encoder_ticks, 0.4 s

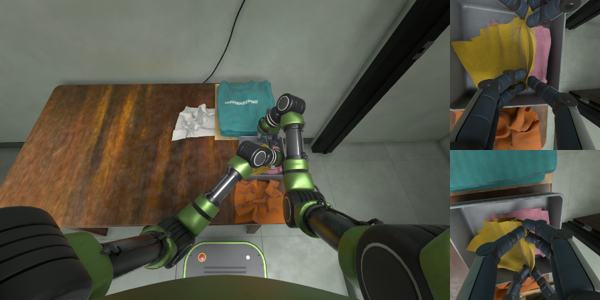R joints 1 19 85 32 -102 97, 586 -192 86, 1 -15 -99, 0 -99 15, 0, tips 0 -7 146, 12 5 147, -12 5 147. L joints -43 11 91 28 -58 118, 485 -191 86, 33 -15 -93, -6 -99 14, 0, tips 0 11 146, 12 -6 148, -12 -5 147. Torso joints 621. Base. Head 0 60. Camera 100 -1 859, 50 0 -87, 0 -100 0
2056,2269,3014,2412,888,3148,0,0,-7,146,12,5,147,-12,5,147,1561,2174,3079,2372,1391,3389,0,0,11,146,12,-6,148,-12,-5,147,621,0,0,2048,2048,2732

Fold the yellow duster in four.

2041,2266,3111,2454,852,3205,0,0,10,137,12,-8,141,-12,-8,141,1565,2162,3199,2304,1288,3444,0,0,1,142,12,3,144,-12,2,144,621,0,0,2048,2049,2732
